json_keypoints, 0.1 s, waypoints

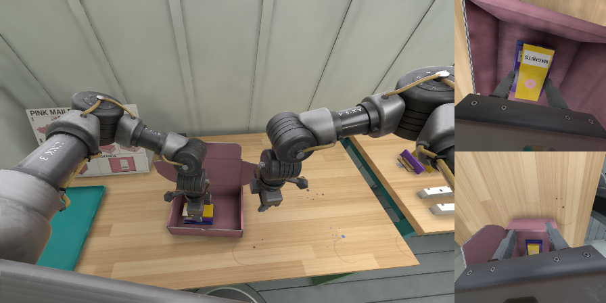R 417 -52 163, 8 10 -99, -96 -27 -10, 60. L 401 150 45, 0 0 -100, 100 9 0, 60. Base. Head 8 49. Camera 127 11 714, 64 9 -76, 14 -99 0
{"right": {"points": [407.1, -63.4, 281.8, 455.3, -41.0, 167.0, 378.3, -62.6, 158.6]}, "left": {"points": [401.0, 149.3, 164.8, 440.8, 153.6, 44.8, 361.2, 146.2, 44.8]}, "base": [0.0, 0.0, 0.000], "head": [0.138, 0.862]}

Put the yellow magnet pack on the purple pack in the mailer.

{"right": {"points": [407.6, -63.4, 281.8, 455.8, -41.0, 166.9, 378.8, -62.6, 158.6]}, "left": {"points": [400.6, 158.2, 214.9, 442.6, 161.9, 95.0, 359.0, 153.7, 94.9]}, "base": [0.0, 0.0, -0.001], "head": [0.135, 0.862]}
